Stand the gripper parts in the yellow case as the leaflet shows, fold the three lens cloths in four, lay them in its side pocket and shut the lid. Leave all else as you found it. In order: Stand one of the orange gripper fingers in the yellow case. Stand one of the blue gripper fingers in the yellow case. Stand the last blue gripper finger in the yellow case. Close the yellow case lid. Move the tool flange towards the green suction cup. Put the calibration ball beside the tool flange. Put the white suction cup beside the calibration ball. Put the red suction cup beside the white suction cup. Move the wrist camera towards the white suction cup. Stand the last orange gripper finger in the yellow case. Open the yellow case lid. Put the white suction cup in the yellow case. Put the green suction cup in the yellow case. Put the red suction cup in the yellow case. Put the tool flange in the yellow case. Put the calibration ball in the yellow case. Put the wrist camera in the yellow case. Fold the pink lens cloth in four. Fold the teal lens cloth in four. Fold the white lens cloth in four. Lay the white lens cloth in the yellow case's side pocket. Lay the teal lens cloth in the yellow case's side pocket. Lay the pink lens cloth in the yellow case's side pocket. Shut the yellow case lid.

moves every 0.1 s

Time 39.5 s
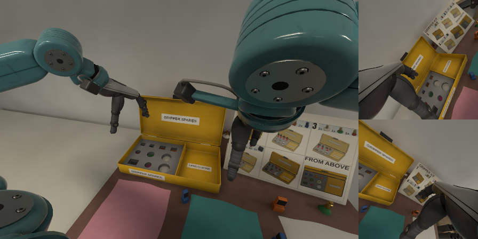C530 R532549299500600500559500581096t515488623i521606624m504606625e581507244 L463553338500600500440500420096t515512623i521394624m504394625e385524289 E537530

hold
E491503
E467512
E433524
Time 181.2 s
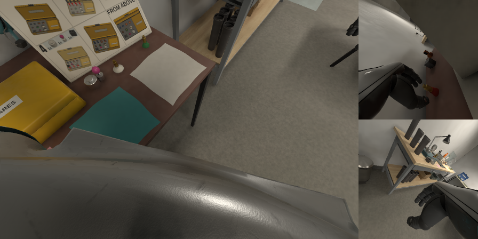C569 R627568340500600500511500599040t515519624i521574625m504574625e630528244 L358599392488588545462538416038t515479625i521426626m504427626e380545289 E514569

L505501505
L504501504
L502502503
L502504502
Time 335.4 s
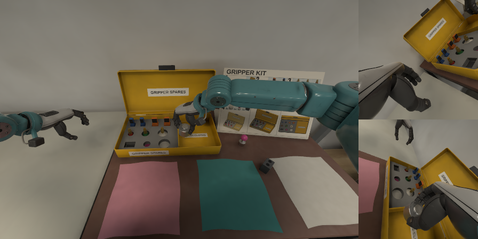C541 R503595345501600500422500562040t515518624i521572625m504573625e593542308 L404594341507596526474527407050t515486625i521421626m504420626e378521244 E486541

R463501499500486500500e469498514
R463504498500485501500e469501512
R465507496500486501500
R471512495500488500500
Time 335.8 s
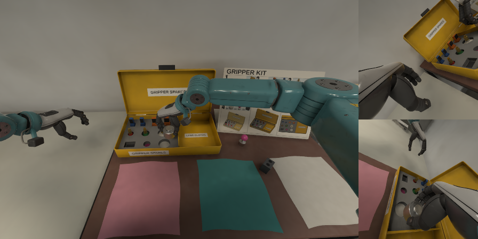C541 R488597343501600500411501545040t515518624i521572625m504573625e580543313 L404594341507596526474527407050t515486625i521421626m504420626e378521244 E486541

R478516496500491500500
R488517498500495501500
R496514499500498501500
R500508500
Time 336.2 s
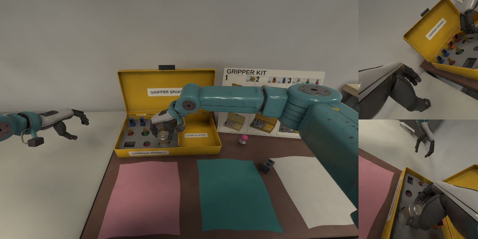C541 R483604342500600500408500538040t515518624i521572625m504573625e575547314 L404594341507596526474527407050t515486625i521421626m504420626e378521244 E486541

hold
hold
hold
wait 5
R500503499
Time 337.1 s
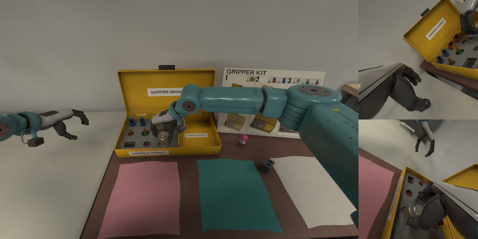C541 R483604342500600500408500538040t515518624i521572625m504573625e575547314 L404594341507596526474527407050t515486625i521421626m504420626e378521244 E486541

R501507499
R501509499
R501508499500500501500
hold
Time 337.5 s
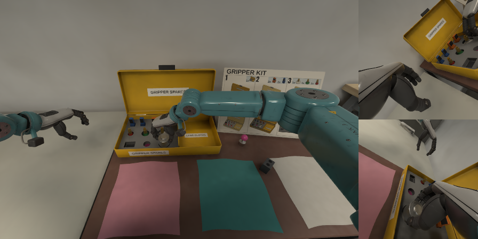C541 R483607342499600500408499538040t515518624i521572625m504573625e575549314 L404594341507596526474527407050t515486625i521421626m504420626e378521244 E486541

R500501499
hold
hold
R500500500
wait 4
R500500500
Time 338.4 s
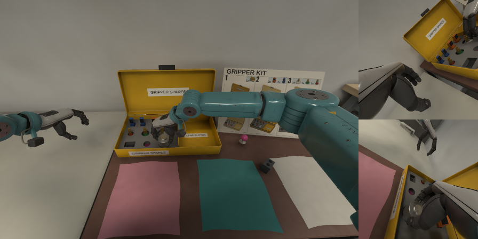C541 R483608342499600500408499538040t515518624i521572625m504573625e575549314 L404594341507596526474527407050t515486625i521421626m504420626e378521244 E486541

R500502500
R500504500
R500504500
R500504500
